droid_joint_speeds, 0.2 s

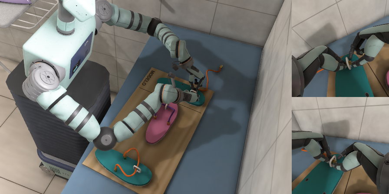R joints 68 23 -45 89 50 -63 102, 614 94 856, 3 72 -69, 100 -4 0, 8, tips 13 25 104, 13 54 106, 5 37 62. L joints 59 46 -34 105 64 -88 95, 616 129 854, 10 -35 -93, -99 -14 -5, 0, tips 14 -32 105, 13 -46 106, 5 -37 54. Torso joints 153. Base. Camera 683 -774 1874, -20 60 -78, 94 35 3

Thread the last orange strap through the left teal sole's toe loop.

[-0.04, 0.00, -0.01, 0.02, -0.03, 0.02, 0.00, 0.91, 0.000, 0.000, 0.000, 0.000, 0.000, 0.000, 0.000, 0.000, 0.000, 0.00, 0.00, 0.00, 0.00, 0.00, 0.00, 0.00, 1.00, -0.003, 0.013, 0.006, -0.003, -0.013, 0.005, 0.000, -0.003, 0.002, 0.000, 0.000, 0.000, 0.00]
